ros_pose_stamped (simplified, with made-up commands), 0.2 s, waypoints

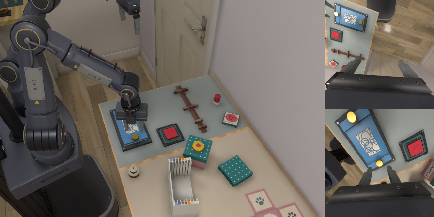R 354 -279 942, -1 -1 -100, 81 -59 0, 45. L 520 20 1177, 0 0 -100, 0 100 0, 110. Base. Camera 101 -877 1794, 35 55 -76, 84 -54 0
right_pose: {position: {x: 0.3542, y: -0.2788, z: 0.9422}, orientation: {x: 0.890, y: 0.455, z: -0.005, w: 0.004}}
right_gripper: {position: 0.0450}
left_pose: {position: {x: 0.5205, y: 0.0197, z: 1.1774}, orientation: {x: 0.000, y: -1.000, z: -0.001, w: 0.001}}
left_gripper: {position: 0.1100}
base: {forward: 0.0000, left: 0.0000, turn_left: 0.000}

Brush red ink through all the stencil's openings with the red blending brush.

right_pose: {position: {x: 0.3784, y: -0.2793, z: 0.9535}, orientation: {x: 0.858, y: 0.512, z: -0.013, w: 0.024}}
right_gripper: {position: 0.0550}
left_pose: {position: {x: 0.5206, y: 0.0199, z: 1.1774}, orientation: {x: 0.000, y: -1.000, z: -0.001, w: 0.000}}
